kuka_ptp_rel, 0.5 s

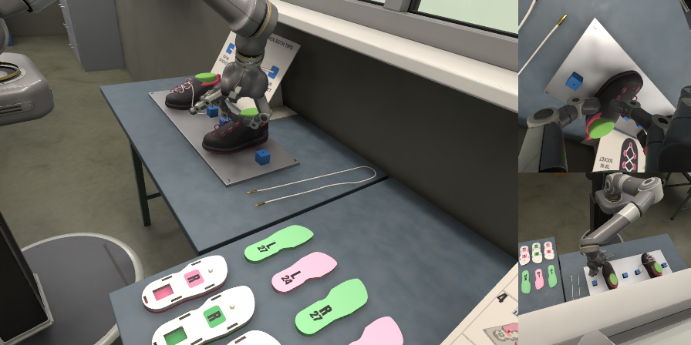R joints -5 60 -69 94 38 95 129, 544 -314 135, 9 19 -98, -54 84 11, 13, tips 0 -19 158, 30 124 157, 0 17 160, -30 124 157. Torso joints 755. Base. Camera 50 -923 532, 56 59 -58, 76 -64 9

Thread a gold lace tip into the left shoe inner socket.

PTP_REL {A1 11.00, A2 9.40, A3 0.72, A4 -7.37, A5 5.29, A6 -0.22, A7 3.35}
